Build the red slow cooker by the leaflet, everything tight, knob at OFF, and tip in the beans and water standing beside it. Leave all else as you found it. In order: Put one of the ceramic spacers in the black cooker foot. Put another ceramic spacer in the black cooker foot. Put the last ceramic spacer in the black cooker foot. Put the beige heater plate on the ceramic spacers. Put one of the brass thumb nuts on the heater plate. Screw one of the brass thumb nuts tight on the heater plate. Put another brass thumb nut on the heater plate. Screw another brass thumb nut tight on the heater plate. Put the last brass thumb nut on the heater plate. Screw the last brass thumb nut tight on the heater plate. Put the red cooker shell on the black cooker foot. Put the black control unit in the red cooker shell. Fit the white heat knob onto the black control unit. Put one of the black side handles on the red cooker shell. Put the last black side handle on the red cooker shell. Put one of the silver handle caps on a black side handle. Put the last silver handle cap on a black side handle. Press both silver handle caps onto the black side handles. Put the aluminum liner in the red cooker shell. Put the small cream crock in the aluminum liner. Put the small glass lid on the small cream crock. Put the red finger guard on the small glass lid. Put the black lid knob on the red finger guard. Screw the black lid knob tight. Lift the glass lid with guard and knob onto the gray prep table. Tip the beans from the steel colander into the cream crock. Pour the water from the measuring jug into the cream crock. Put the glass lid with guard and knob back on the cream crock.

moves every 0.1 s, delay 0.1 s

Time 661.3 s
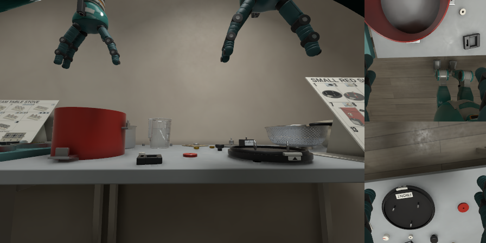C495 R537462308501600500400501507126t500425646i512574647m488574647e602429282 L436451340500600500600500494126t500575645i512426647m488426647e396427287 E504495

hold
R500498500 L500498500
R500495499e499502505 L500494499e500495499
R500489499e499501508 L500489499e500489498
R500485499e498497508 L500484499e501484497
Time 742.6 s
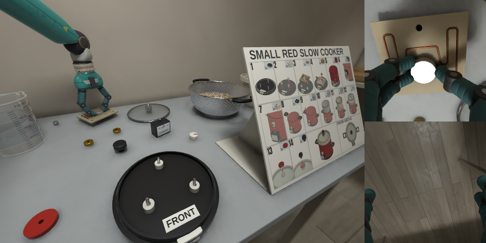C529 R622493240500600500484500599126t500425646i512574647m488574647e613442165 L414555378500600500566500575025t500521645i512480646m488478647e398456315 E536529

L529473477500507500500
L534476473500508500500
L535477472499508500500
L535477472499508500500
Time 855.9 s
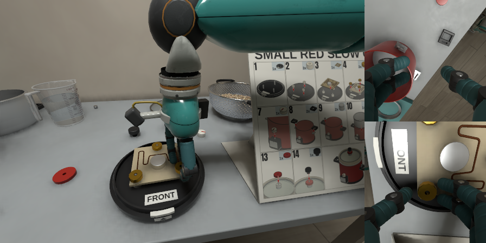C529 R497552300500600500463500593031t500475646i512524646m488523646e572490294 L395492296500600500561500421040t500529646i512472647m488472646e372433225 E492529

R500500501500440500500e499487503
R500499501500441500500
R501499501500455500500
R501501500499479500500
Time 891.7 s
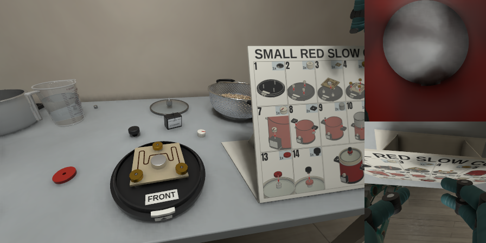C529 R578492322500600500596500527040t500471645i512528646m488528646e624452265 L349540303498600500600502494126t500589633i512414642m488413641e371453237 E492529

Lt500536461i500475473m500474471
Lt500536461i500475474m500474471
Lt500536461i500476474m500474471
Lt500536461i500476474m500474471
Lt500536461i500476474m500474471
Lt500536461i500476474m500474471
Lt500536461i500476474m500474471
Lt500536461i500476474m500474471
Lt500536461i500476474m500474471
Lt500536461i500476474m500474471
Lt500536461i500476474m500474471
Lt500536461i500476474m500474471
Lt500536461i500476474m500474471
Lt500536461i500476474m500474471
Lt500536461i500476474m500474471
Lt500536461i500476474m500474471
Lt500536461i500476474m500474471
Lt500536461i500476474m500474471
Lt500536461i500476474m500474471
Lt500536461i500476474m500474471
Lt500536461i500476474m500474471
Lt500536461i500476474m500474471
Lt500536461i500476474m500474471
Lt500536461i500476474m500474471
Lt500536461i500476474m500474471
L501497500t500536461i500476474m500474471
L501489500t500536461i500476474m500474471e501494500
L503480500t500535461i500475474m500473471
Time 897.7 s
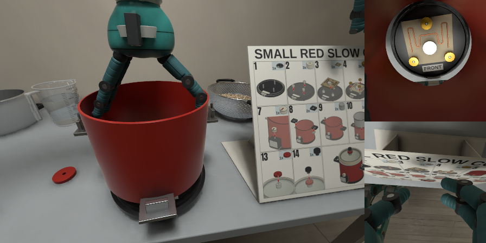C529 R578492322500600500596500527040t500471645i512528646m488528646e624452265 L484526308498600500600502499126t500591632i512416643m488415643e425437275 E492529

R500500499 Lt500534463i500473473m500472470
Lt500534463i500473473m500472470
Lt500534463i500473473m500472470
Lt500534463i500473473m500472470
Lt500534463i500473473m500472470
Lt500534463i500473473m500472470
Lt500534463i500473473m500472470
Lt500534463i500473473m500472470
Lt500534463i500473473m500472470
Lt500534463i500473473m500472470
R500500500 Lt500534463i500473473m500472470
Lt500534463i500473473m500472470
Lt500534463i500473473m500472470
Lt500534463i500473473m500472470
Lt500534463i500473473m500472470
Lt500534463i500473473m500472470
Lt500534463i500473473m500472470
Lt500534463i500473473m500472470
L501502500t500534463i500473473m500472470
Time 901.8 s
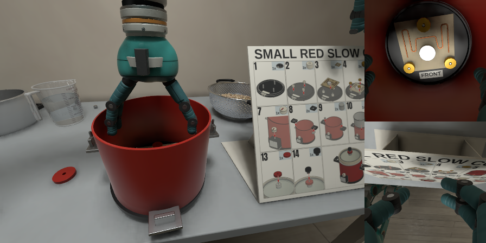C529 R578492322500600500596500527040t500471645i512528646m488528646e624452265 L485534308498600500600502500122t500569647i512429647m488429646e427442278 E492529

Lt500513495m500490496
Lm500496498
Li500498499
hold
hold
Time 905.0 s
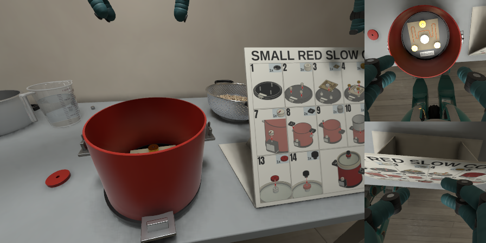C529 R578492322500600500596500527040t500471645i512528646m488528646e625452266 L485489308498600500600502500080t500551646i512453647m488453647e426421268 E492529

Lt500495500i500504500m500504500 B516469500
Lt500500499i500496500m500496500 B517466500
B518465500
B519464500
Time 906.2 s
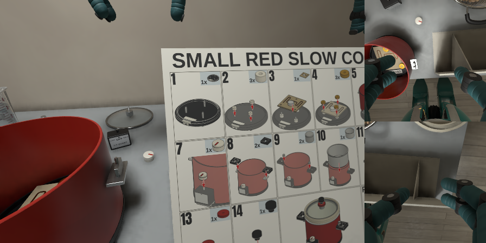C529 R578492322500600500596500527040t500471645i512528646m488528646e624452265 L485489308498600500600502500076t500547645i512454647m488454647e424421267 E492529

hold
hold
hold
hold
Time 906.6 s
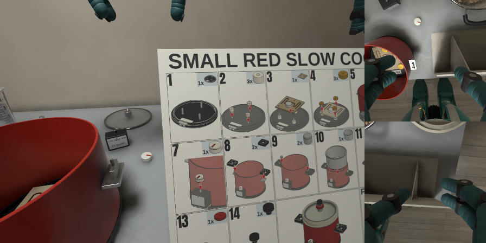C529 R578492322500600500596500527040t500471645i512528646m488528646e624452265 L485489308498600500600502500076t500547645i512454647m488454647e425421267 E492529

L500490501
L498481501500497500500
L495485504501484500500
L490498508502468500500
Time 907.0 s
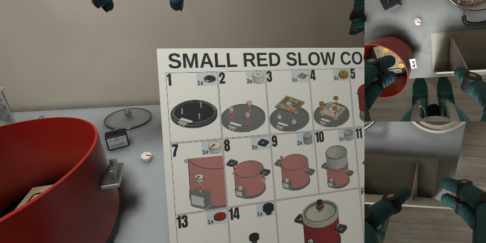C529 R578492322500600500596500527040t500471645i512528646m488528646e624452265 L485485308498600500600502502076t500547645i512454647m488454647e424420266 E492529

L486513512503456500500
L484524514503450500500e500498499
L483530515503447500500
L483530514504446499500
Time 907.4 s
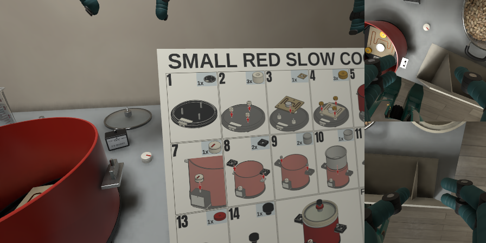C529 R578492322500600500596500527040t500471645i512528646m488528646e624452265 L479490312498600502582501557076t500547645i512454647m488454647e423419265 E492529

L483530514504446499500
L483530514504446499500
L483531515504445498500e504503503
L483531515504446498500e506504504
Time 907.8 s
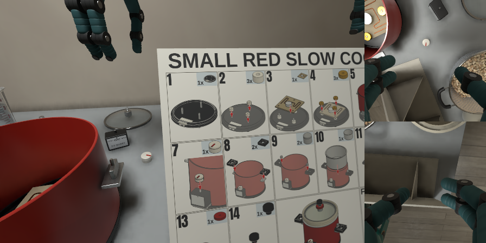C529 R578492322500600500596500527040t500471645i512528646m488528646e624452265 L472503319496600505516496599076t500547645i512454647m488454647e424420266 E492529

L483530515505446497500e507505505
L483530514505447497500e508506506
L483530514504446497500e506509507
L482531514504446496500e501516510
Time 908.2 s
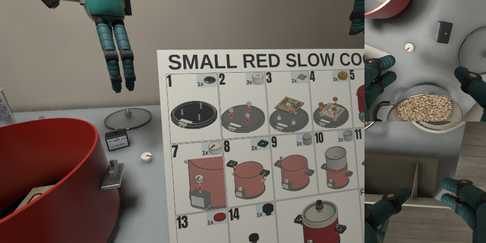C529 R578492322500600500596500527040t500471645i512528646m488528646e624453265 L464518326495600508433491574076t500547645i512454647m488454647e427424269 E492529

L483530515505446496500e495520509
L483530515506446496500e493523509
L483531514505446495500e495523509
L484531513505449495500
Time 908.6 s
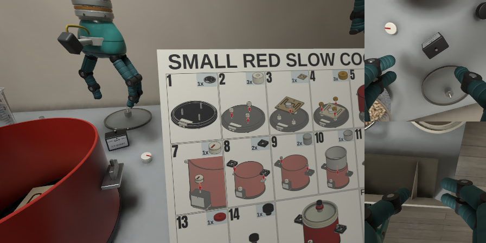C529 R578492322500600500596500527040t500471645i512528646m488528646e624452265 L457529331494599511401493513076t500547645i512454647m488454647e426431272 E492529

L489526510504465496500
L494520505502481498500
L498511502501492499500
hold
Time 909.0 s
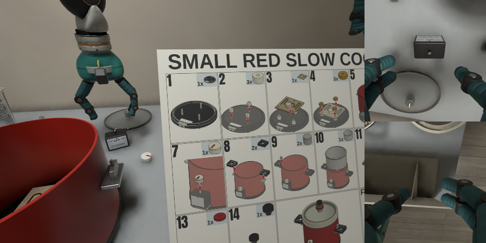C529 R578492322500600500596500527040t500471645i512528646m488528646e624452265 L452541335494599512409499458076t500547645i512454647m488454647e427438276 E492529

L500500500
hold
L499502500
L498510498
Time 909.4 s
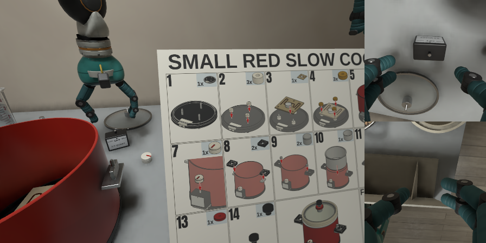C529 R578492322500600500596500527040t500471645i512528646m488528646e624452265 L452542335494599513409500458076t500547645i512454647m488454647e427438276 E492529

L497519495
L497524495
L498526497
L499524499
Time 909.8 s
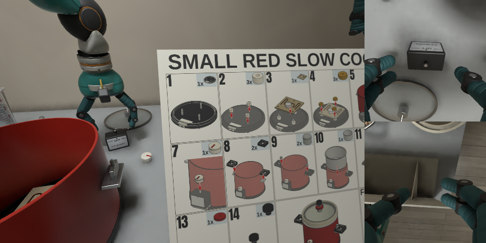C529 R578492322500600500596500527040t500471645i512528646m488528646e624452265 L451550334494599512409500458076t500547645i512454647m488454647e427442277 E492529

L500520500
L500510501
hold
L500500500
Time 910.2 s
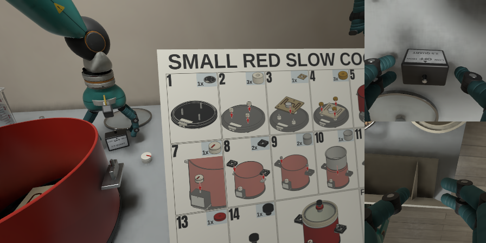C529 R578492322500600500596500527040t500471645i512528646m488528646e624452265 L451557334494599512409500458076t500547645i512454647m488454647e428447279 E492529

Lt500495501i500504500m500504500
Lt500489501i500511500m500512500
Lt500492500i500505500m500505500
Lt500499500
Lt500499500i500501500m500501500
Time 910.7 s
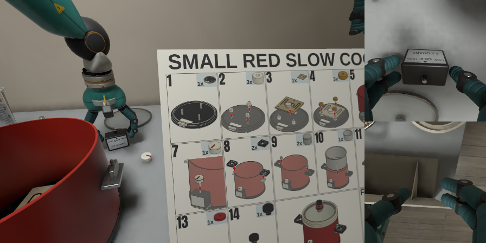C529 R578492322500600500596500527040t500471645i512528646m488528646e624452265 L451557334494599512409500458061t500539646i512460647m488461647e428447279 E492529

Lt500486497i500511498m500511498
Lt500497500i500503500m500503500
Lt500492498i500506499m500506499
Lt500491498i500508499m500508499
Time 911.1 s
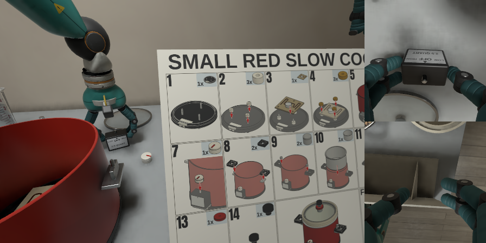C529 R578492322500600500596500527040t500471645i512528646m488528646e624452265 L451557334494599512409500458055t500536645i512463647m488464646e428447279 E492529

Lt500489498i500509499m500509499
Lt500491498i500508499m500508499
Lt500490499i500509499m500509499
Lt500491499i500507499m500507499
L500498500t500493499i500506499m500506499
L500490500t500494499i500505499
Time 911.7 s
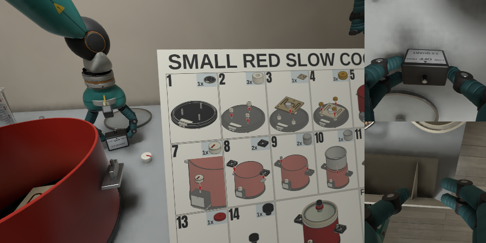C529 R578492322500600500596500527040t500471645i512528646m488528646e624452265 L451557334494599512409500458053t500535645i512464646m488465646e428447279 E492529

L501480499m500505499
L504468495500503500500i500504500m500504500
L507458491500506500500
L512452485500510500500i500505500m500505500
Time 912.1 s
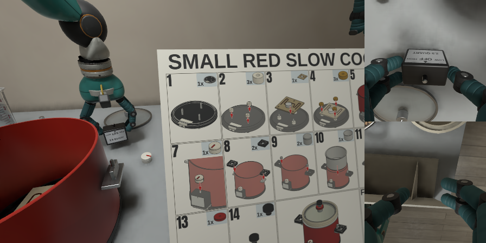C529 R578492322500600500596500527040t500471645i512528646m488528646e624452265 L451549333494599513409500460054t500536645i512464646m488464646e427441277 E492529

L516452479499513500500t500493499i500506499m500506499
L519451476499515500500
L519451475499516500500t500494499i500505499m500505499
L519451475499516500500
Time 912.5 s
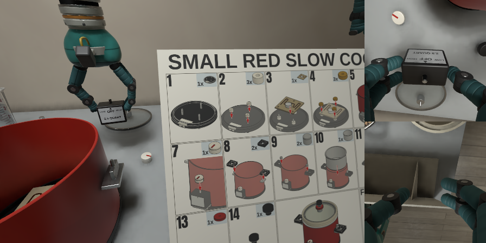C529 R578492322500600500596500527040t500471645i512528646m488528646e624452265 L458528325497599514403500477054t500535645i512464647m488465647e424425269 E492529

L519451476499515500500
L520450475499515500500
L520451475499516500500
L521453474499516500500
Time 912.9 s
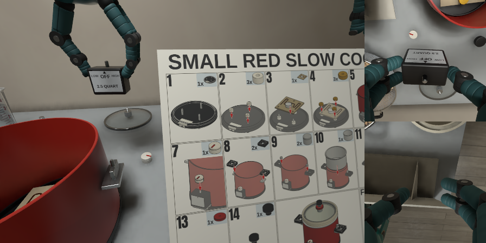C529 R578492322500600500596500527040t500471645i512528646m488528646e624452265 L466506314500599514400500500054t500536645i512464646m488464647e421412259 E492529

L522457472500516500500
L523465471500514500500
L522473473500512500500
L517482479499509500500
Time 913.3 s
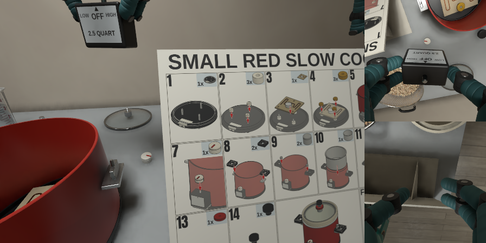C529 R578492322500600500596500527040t500471645i512528646m488528646e624452265 L476488303503599514403500523054t500536645i512464646m488464647e420404251 E492529

L512489485499506500500
L506495492
L502498498
hold
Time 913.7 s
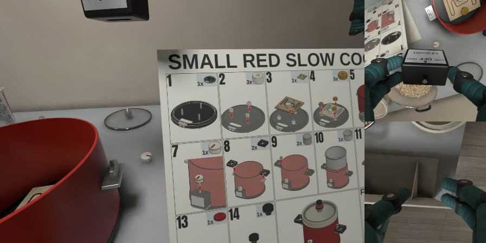C529 R578492322500600500596500527040t500471645i512528646m488528646e624452265 L481482296504599513405500532054t500536645i512464646m488464647e420401248 E492529

hold
B499500501
B497500508
B492498520
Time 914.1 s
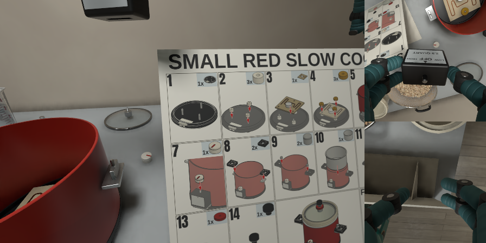C529 R578492322500600500596500527040t500471645i512528646m488528646e624452265 L481482296504599513405500532054t500536645i512464646m488464647e421401248 E492529

B487496535
B482495549
B478494560
B475493567
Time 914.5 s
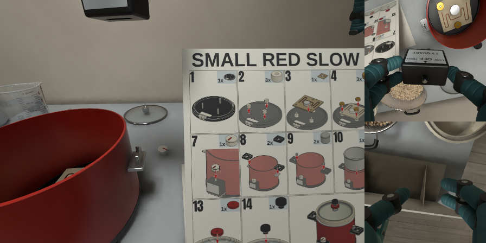C529 R578492322500600500596500527040t500471645i512528646m488528646e625452263 L481482296504599513405500532054t500536645i512464646m488464647e421402251 E492529

B473492571
B473491573
B473491572
B475492567
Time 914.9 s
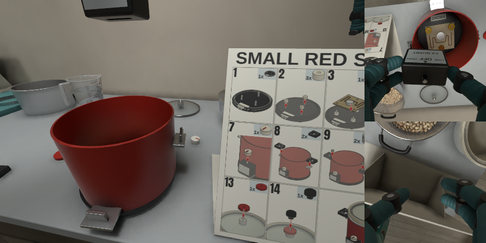C529 R578492322500600500596500527040t500471645i512528646m488528646e625452263 L481482296504599513405500532054t500536645i512464646m488464647e421402252 E492529

B478494559
B483495548
B488497535
B493498520
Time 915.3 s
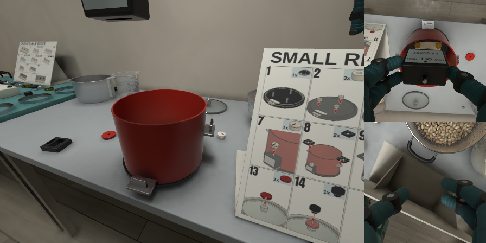C529 R578492322500600500596500527040t500471645i512528646m488528646e624453264 L481482296504599513405500532054t500536645i512464646m488464647e421402250 E492529

hold
hold
hold
hold
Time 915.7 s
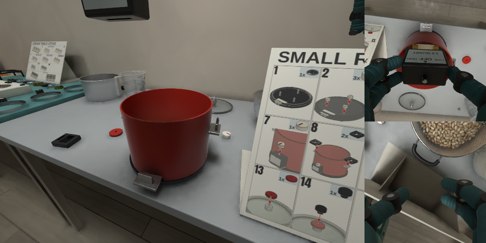C529 R578492322500600500596500527040t500471645i512528646m488528646e624452265 L481482296504599513405500532054t500536645i512464646m488464647e420402248 E492529

hold
R490499502500499500500t500502500i500498500m500498500 L500509499
R479499504500498500500t500504500i500495500m500496500 L500520499
R466499508500496500500t500504500m500496500 L499533500
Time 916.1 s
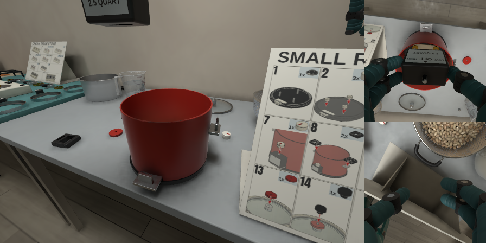C529 R574492323500600500596500528036t500473645i512526646m488527646e621453268 L481487296504599513405500532054t500536645i512464646m488464647e421403249 E492529

R457498510500495500500t500504500i500496500m500496500 L499542500
R448497511500495500500t500504500i500496500m500496500e468495530 L499551499
R443497512500494500500t500504500i500496500m500496500e462492531 L499555498
R441498513500494500500t500504500i500496500m500496500e458493530 L498557498
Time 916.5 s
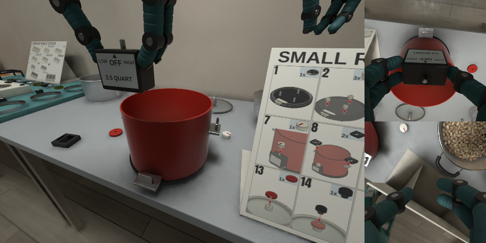C529 R557491327500600500594500534028t500477645i512522646m488523646e613453277 L481504295504599513405500532054t500536645i512464646m488464647e423406255 E492529

R441503512500494500500t500504500i500496500m500496500e457493527 L498557498
R446513512501494501500t500504500i500496500m500496500e461499522 L499550499
R450526511501494501500t500504500i500496500m500496500e462509520 L499543499
R454534510501494500500t500504500i500496500m500496500 L500531499501500500500
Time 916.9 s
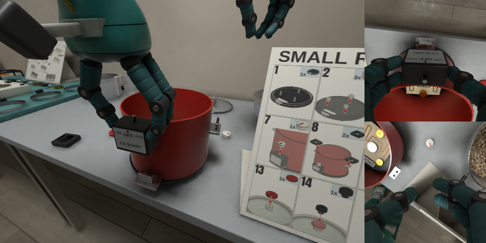C529 R530496332500600500590500544017t500483645i512517646m488517646e591452291 L481529295504599512405500532054t500536645i512464646m488464647e433416266 E492529

R456537509500494500500t500504500i500496500m500496500 L500521499
R460536508500494501500t500504500i500496500m500496500 L500511500
R468531507501495500500t500504500i500496500m500496500
R479525504501497500500t500504500i500496500m500496500
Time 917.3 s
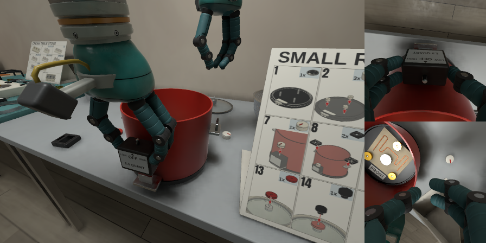C529 R513511336501600499586500551008t500487645i512512646m488513646e576460296 L481535294504599513405500532054t500536645i512464646m488464647e436419268 E492529

R490519502t500504500i500495500m500496500
R497511501t500504500i500495500m500496500
Rt500504500i500495500m500496500
Rt500504500i500496500m500495500
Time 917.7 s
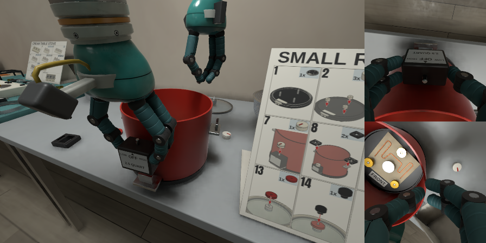C529 R510517336500600500586500552000t500492645i512507647m488508646e574463297 L481535294504599513405500532054t500536645i512464646m488464647e436419268 E492529

Rt500501500i500499500m500498500
R501501500t500507497i500494498m500494498 L500501500
R501507499t500517490i500485493m500487493 L500506501
R501513499t500526483i500478488m500480489 L500512502501500500500
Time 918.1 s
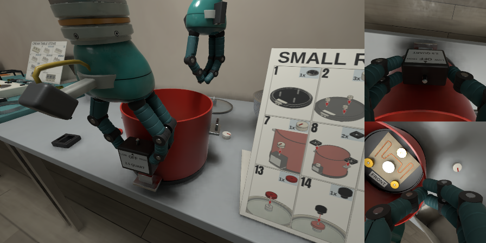C529 R510517336500600500586500552000t500496644i512504646m488505646e574463297 L481536295504599513405500532054t500536645i512464646m488464647e436419268 E492529

R501515499t500520488i500483491m500485492 L500514503502500500500
R501513499t500512493i500489494m500491495 L500512503
R501511500t500505497i500495497m500496498 L500509502501500500500
R500508500t500499501i500501500m500501501 L500507500
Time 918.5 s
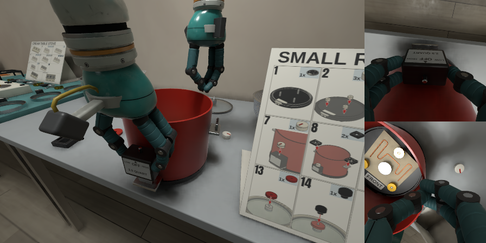C529 R511523336500600500586500552000t500499643i512502645m488503645e575466297 L481541296504599515405499532054t500536645i512464646m488464647e439421270 E492529

R500504500t500497501i500502500m500502501 L500506500
Rm500502501 L500506500
Rt500498500i500501500 L500507500
R500501500t500509495i500492497m500493497 L500507500
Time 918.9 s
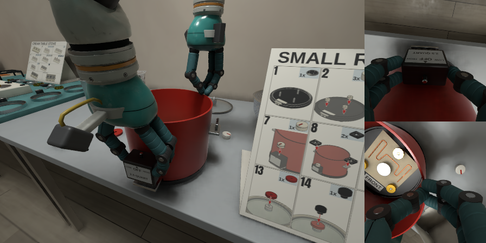C529 R511524336500600500586500552000t500496643i512504645m488505646e575467297 L481544296504599515405499532054t500536645i512464646m488464646e441424271 E492529

Rt500519489i500484492m500484492 L500508500
Rt500523485i500480489m500481489 L500508500
Rt500520486i500482490m500483490
Rt500521486i500482490
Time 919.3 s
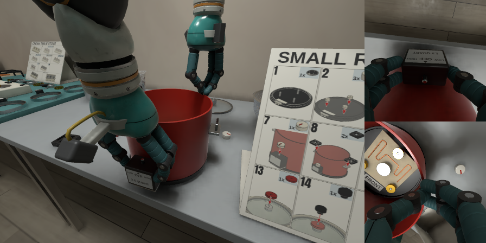C529 R511524336500600500586500552000t500498643i512502645m488503645e575467297 L481548296504599515405499532054t500536645i512464646m488464646e443426272 E492529

Rt500522486i500481490m500482490
Rt500523485i500480489
Lt500491498i500507499m500507499
Rm500481489 Lt500481495i500515497m500515497
Lt500470490i500523494m500524494
Lt500468489i500525494m500525493
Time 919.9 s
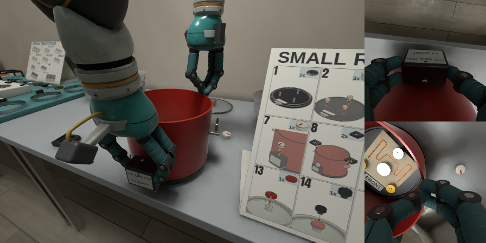C529 R511524336500600500586500552000t500499643i512502645m488503645e575467297 L481547296504599515405499532052t500534645i512465646m488465646e443426272 E492529

L500501501i500525494m500526493
L500502501
L500504500
L499505500
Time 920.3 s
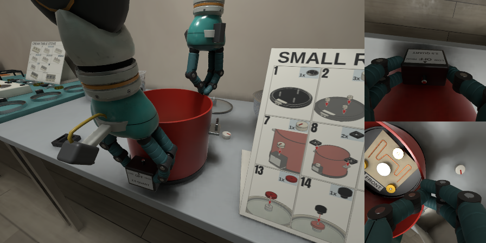C529 R511524336500600500586500552000t500499643i512502645m488503645e575467297 L481548296504599515405499532052t500534645i512465646m488465646e443426272 E492529

L500507500e498507504
L500509500e496510505
L499510500e496512506
Re501497500 Le498510505
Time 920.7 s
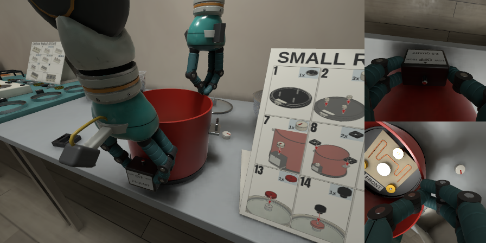C529 R511524336500600500586500552000t500499643i512502645m488503645e575467297 L481549296504599516405499532051t500534645i512465646m488466646e442427273 E492529

L500509500
hold
hold
L499504500e499505502
L499501500t500475493i500519496m500519496e494503501
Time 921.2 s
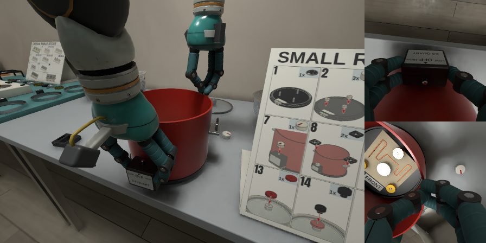C529 R511524336500600500586500552000t500499643i512502645m488503645e575466297 L481549296505599516405499532051t500534645i512466646m488466646e440428274 E492529

L500501500t500491498i500507499m500506499e496503501
L500501500t500501500i500499500m500499500
Lt500502500i500498500m500498500
Lt500503500i500497500m500497500
